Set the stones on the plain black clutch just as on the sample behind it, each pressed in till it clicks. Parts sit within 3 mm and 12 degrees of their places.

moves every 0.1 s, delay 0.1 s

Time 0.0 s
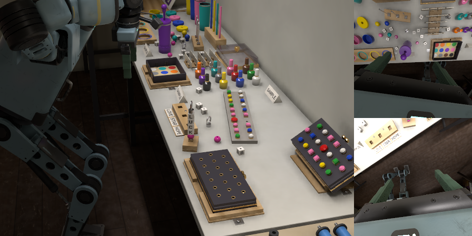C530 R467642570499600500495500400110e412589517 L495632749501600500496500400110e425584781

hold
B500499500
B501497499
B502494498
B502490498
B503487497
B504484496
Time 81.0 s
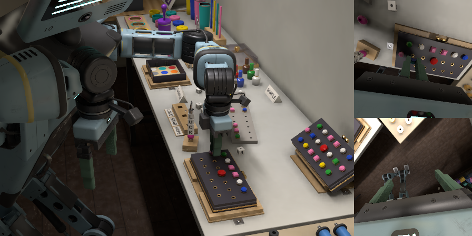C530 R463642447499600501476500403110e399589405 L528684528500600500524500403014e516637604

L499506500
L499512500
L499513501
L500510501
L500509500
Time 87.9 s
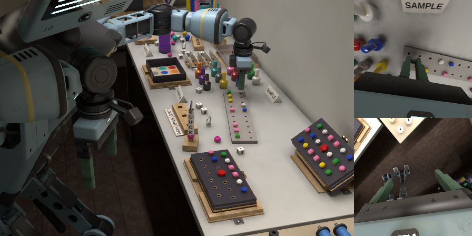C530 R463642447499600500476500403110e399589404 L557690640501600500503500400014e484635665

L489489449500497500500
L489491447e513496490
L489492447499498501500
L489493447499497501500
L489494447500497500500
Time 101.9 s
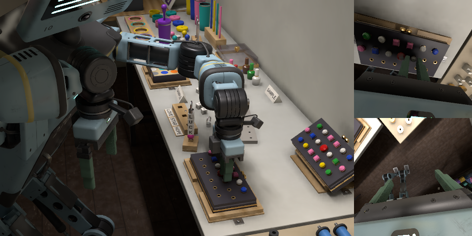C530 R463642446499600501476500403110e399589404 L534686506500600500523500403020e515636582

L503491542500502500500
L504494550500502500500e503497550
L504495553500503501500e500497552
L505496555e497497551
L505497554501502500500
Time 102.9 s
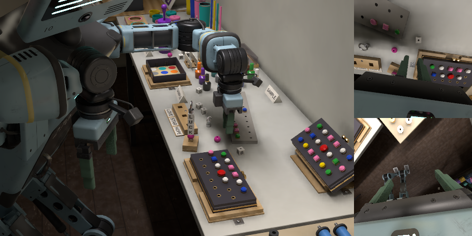C530 R463641447499600501476500403110e399589404 L539681560500600500515500401023e509635634

L505500554
L504501554501502500500
L504502555501502500500
L505503554500503500500
L505503554500503500500e473496530
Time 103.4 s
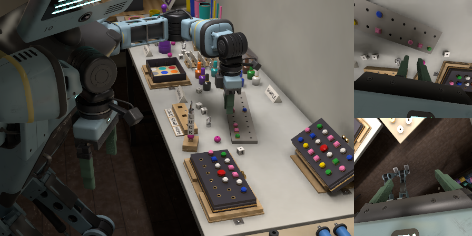C530 R463642447499600501476500403110e399589404 L542682589501600500510500401023e496635654

L505504554e474495526
L505505554500502500500
L504506554500502501500
L504507554501502501500
L505508554501503500500
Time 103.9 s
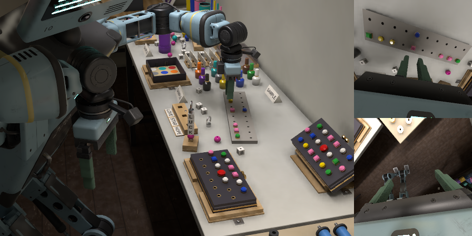C530 R463642447499600501476500403110e399589404 L545685618500600499506499400023e483634666

L505510553
L504512549500502500500
L503512543500502500500
L502510530500502500500
L502507518501502499500
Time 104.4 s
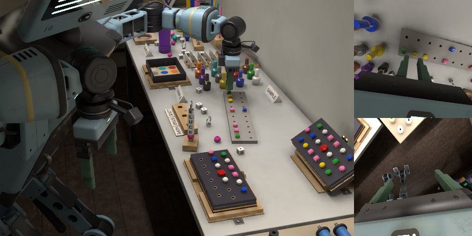C530 R463642447499600501476500403110e399589404 L548690644500600500502500400023e475635671

L501503508
L500501503
hold
hold
L500507500
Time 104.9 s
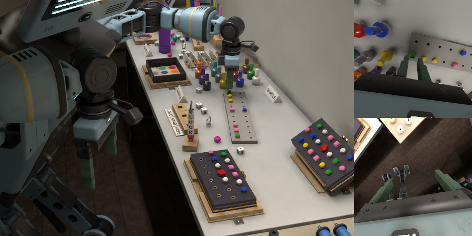C530 R463642447499600501476500403110e399589404 L548692647501600500500500400023e475635671

L500514500
L500515500
L500512500
L500508500
L500505500
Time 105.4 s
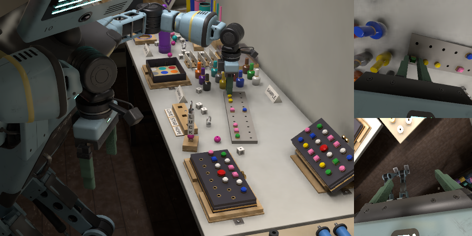C530 R463642447499600501476500403110e399589404 L548698648500600500500500400023e475636671

hold
hold
L501500500500500500477
hold
hold
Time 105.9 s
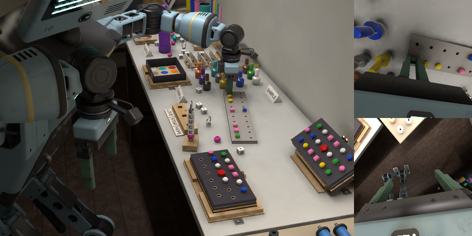C530 R463642447499600501476500403110e399589404 L549699648501600500500500400014e475636671

hold
L500499499
L500494499
L500488499e499493501
L499484496
L499484490500499500500
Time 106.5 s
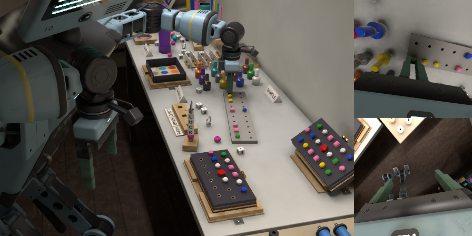C530 R463642447499600501476500403110e399589404 L549694647501600500500500400014e475634671

L498486476500498501500
L498487463500498501500
L497489453500498500500
L497490449500497500500
L497492447
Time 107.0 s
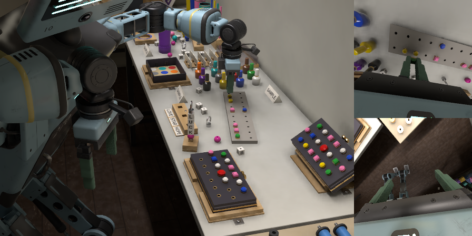C530 R463642447499600500476500403110e399589404 L547687627500600501504501400014e481634667

L497493447499498500500
L496493446499498500500e524499481
L496494446500498500500e525499478
L496495446500498500500e527499474
L496496446499498500500e526500473
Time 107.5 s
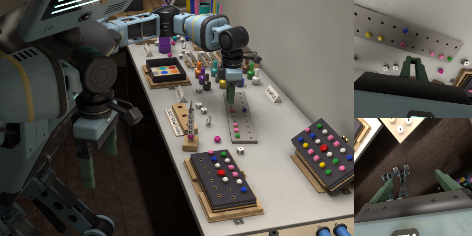C530 R463641447499600500476500403110e399589404 L544684598500600501508501400014e494635656

L497496447499498500500e526502470
L497496447500497500500e526500467
L497497446
L496498446500498500500
L496498446499498500500
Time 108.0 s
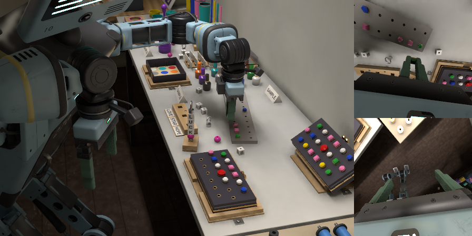C530 R463642446499600500476500403110e399589405 L542682569500600501512501401014e507635637

L497499446499498500500
L497499446500498500500e517498456
L496499446500498500500e514497455
L496500446499498499500e511498455
L497501447499498499500e509499451
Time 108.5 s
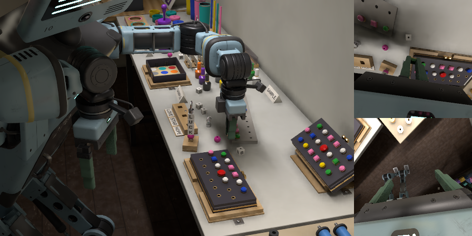C530 R463641446499600500476500403110e399589405 L539682540500600500516500401014e515635613

L497501447500498500500e506499450
L496501446500498500500e503499447
L496503446500498500500e499499447
L497503447499497499500
L497504451
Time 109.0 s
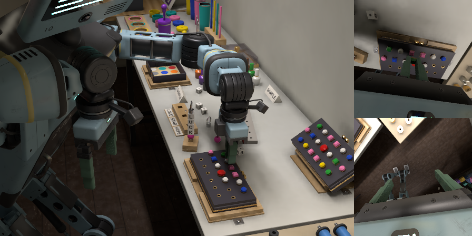C530 R463641446499600500476500403110e399589405 L537683511500600500521501402014e515634585

L497504457499498500500
L498503469500498500500
L498503481
L499502491
hold
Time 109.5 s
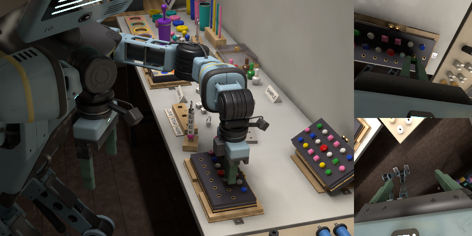C530 R463642446499600500476500403110e399589405 L535684496500600500523500403014e511635569

hold
hold
L500506500
L500511500
L500512501
L500510500
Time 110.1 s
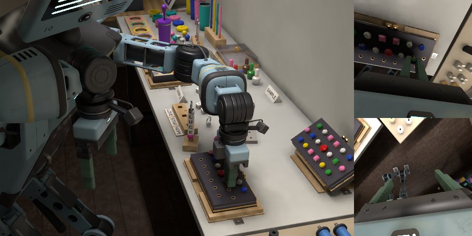C530 R463642447499600501476500403110e399589404 L535687496500600500523500403014e511637570

L500510500
L500510500
L500511500
L500512500
L500513500
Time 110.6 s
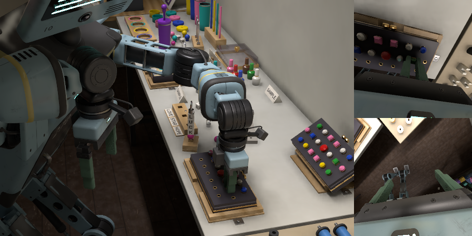C530 R463641447500600500476500403110e399589404 L535691496501600500523500403014e511639570

hold
hold
L500506500e500499501
L500501500
L500500500
L500500500500500500510
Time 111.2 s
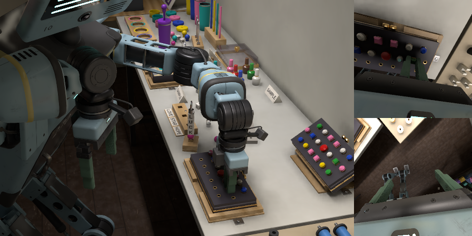C530 R463642446499600501476500403110e399589404 L535691496500600500523500403014e511638570

hold
hold
hold
L500499500
L500494500
L500488501
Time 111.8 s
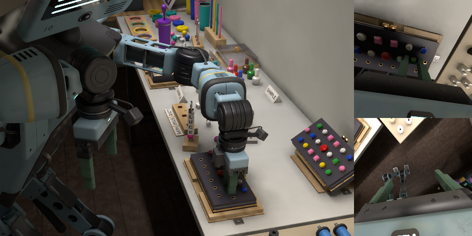C530 R463642447499600501476500403110e399589404 L535691497500600500523500403024e511637570

L501486505
L502486513500501500500
L504488526500503500500
L505490539500503500500
L506492548500503500500e509496550
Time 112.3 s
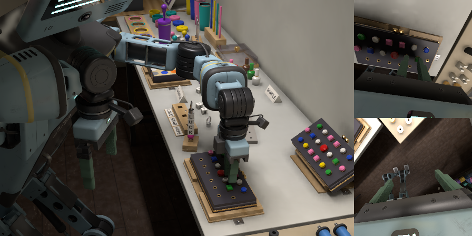C530 R463642446499600501476500403110e399589404 L536684504501600500520500402024e514635581

L506494552500503500500e507496551
L507496553500504501500e503499551
L507498553500504501500e500501549
L507499553500503500500e497501547
L506501553501503500500e493502548
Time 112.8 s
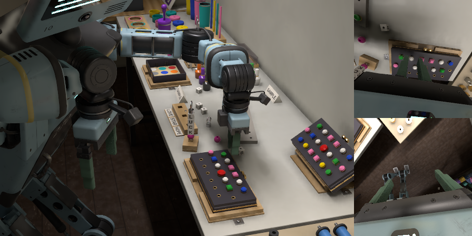C530 R463642447499600501476500403110e399589404 L541681532500600500514500401024e516635608

L507502553501503500500e491501545
L507504553500504501500e488500545
L507505553500504501500
L507507553500503500500
L506510552501503500500
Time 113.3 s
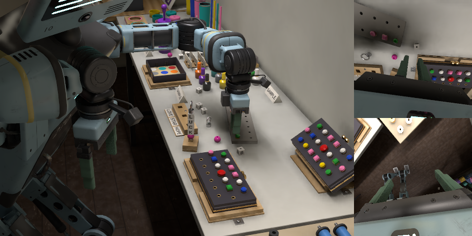C530 R463641447499600501476500403110e399589404 L545683561500600500508500400024e510636632

L506511551501503500500
L506514546500503500500
L506515540500503500500
L504513528500503500500
L502508516500502500500
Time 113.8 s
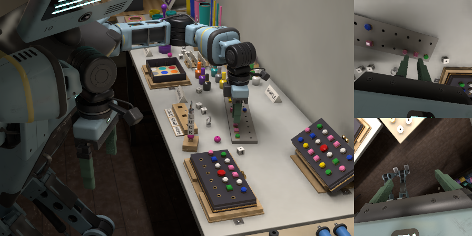C530 R463642447499600501476500403110e399589404 L549690585500600500502500400024e501638647

L501504507e498497503
hold
L500500500
hold
L500501500
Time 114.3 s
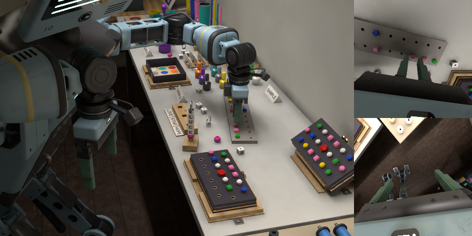C530 R463642447499600501476500403110e399589404 L549692588500600500501500400024e500638648

L499507500
L499513500
L499514500
L500512500
L500508500
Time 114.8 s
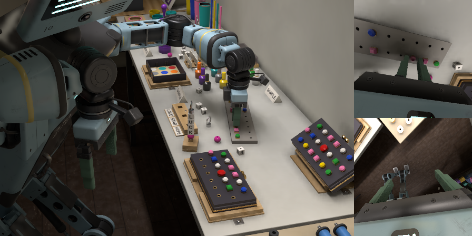C530 R463642447499600501476500403110e399589404 L549697588500600500501500400024e500640648

L500505500
hold
L500501499
L500500499500501500477
hold
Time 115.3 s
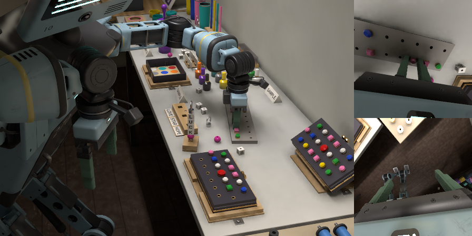C530 R463642447499600501476500403110e399589404 L549699588500600500500500400024e500641648

hold
hold
L500499500
L500494500
L500489500
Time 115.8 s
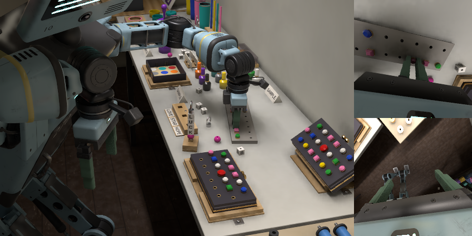C530 R463642447499600501476500403110e399589404 L549698588500600500500500400014e500640648

L500485497500499500500
L499483492501498500500
L498483479501497500500
L497485466500497500500
L496487456500497500500e519494471
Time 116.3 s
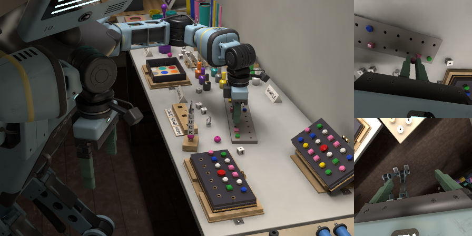C530 R463641447499600500476500403110e399589404 L548689579501600500503500400014e504638643

L496487452500497500500e519493468
L496489449500497500500e519495463
L495491448499497500500
L495493448499497500500
L495494449500497500500
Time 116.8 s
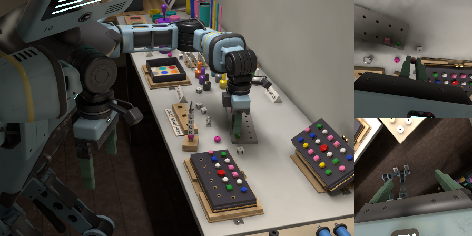C530 R463642447499600500476500403110e399589405 L545684552500600500509500400014e513636623

L495495448500497500500
L495496448500497500500e508496455
L495497448499497500500e506494453
L495498448499497500500
L495500448500497500500
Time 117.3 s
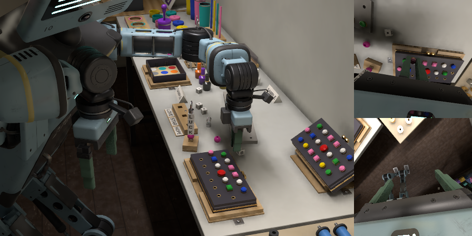C530 R463642447499600500476500403110e399589405 L541682525500600500515500401014e517634597

L496500448500497499500
L495501448500497499500
L495503449499497499500
L496505453499497500500
L496505459500497500500e484495454
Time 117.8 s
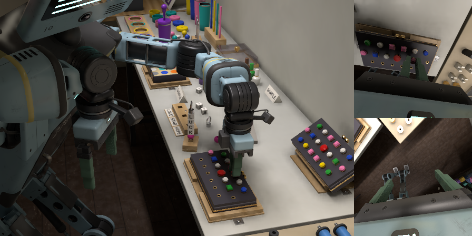C530 R463642447499600500476500403110e399589405 L538683497500600500521500402014e511634569

L497504471e486496467
L499503482500499499500
L500502492
L500501498499499500500
hold
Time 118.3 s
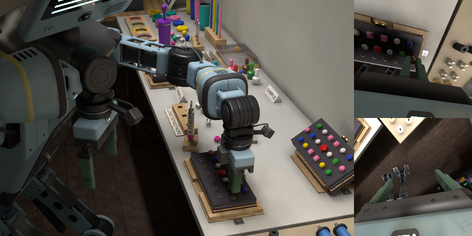C530 R463642447499600501476500403110e399589404 L537684488500600500523500403014e506633559

L500500500500500500500
hold
hold
L500506500
L500512500
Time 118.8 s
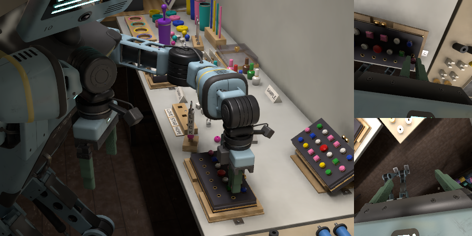C530 R463642447499600501476500403110e399589404 L537685488500600500523500403014e506634559

L499513500
L499511500
L500509500
L500510500
L500511500
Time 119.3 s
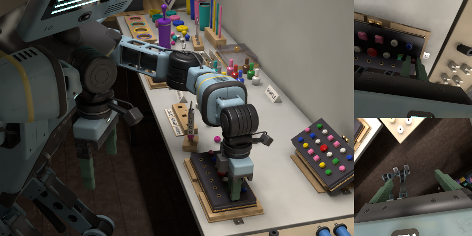C530 R463642447499600501476500403110e399589404 L537691488500600500523500403014e506637559

L500511500
L500512500
hold
hold
L500506500
L500502500
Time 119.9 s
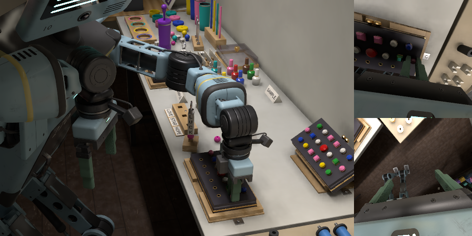C530 R463642447499600500476500403110e399589404 L537691488501600500523500403014e506637559

L500501500
L500501500500500500510
L500501500500500500509
hold
hold
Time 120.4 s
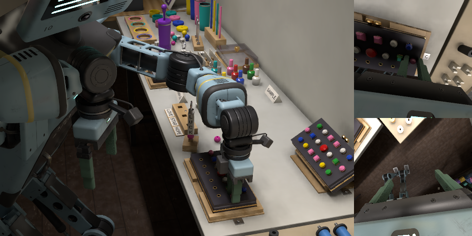C530 R463642446499600501476500403110e399589404 L537691488500600500523500403023e506638559

L500498500
L500493500
L500488501
L501487506
L502487513500501500500
L505489527500502500500e514493530
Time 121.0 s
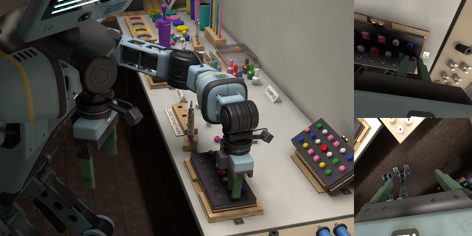C530 R463642446499600501476500403110e399589404 L537686490500600500523500403023e508635562

L506491539500503500500e517494543
L508493548
L508494551500502501500
L508496553500503501500
L508497553500503500500e505500553
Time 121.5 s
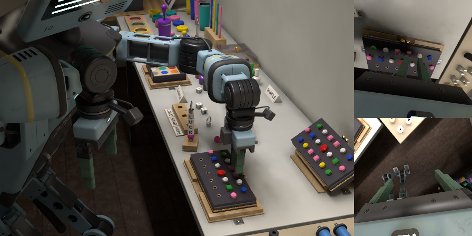C530 R463642447499600501476500403110e399589404 L541682513500600500519500402023e516634588

L508498553500502500500e502498550
L508499553501502500500e499498547
L508500553501503501500
L508500553500503501500
L508500553500503500500
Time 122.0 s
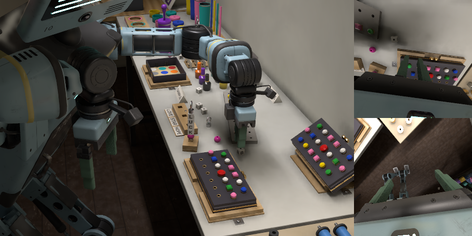C530 R463642446499600501476500403110e399589404 L546681541500600500513500401023e515635614

L508502552
L508502552500502500500e487499539
L508503552500503501500e485498538
L508503553e484499535
L508505553501502500500e482501534
